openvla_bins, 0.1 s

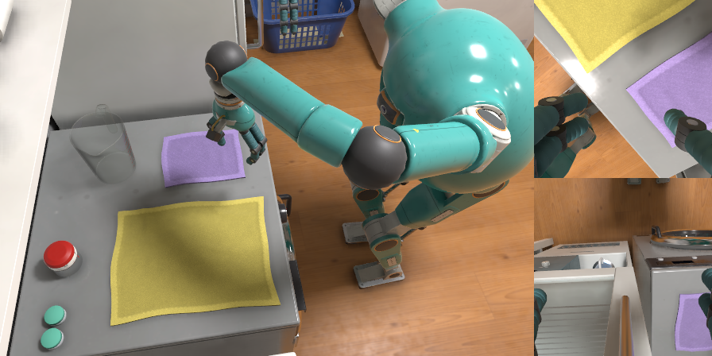R 40 -406 1030, 1 56 83, 14 82 -56, 126, tips 0 -75 146, 12 74 147, -12 74 147. L -63 -65 925, 3 56 82, -85 -42 31, 64, tips 0 44 146, 12 -38 147, -12 -38 147. Camera 1725, -1 -56 -83

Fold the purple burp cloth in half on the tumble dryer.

128 128 128 128 128 128 255 128 128 128 128 128 128 128 128 128 121 125 137 128 120 116 121 128 128 128 128 128 128 128 128 128
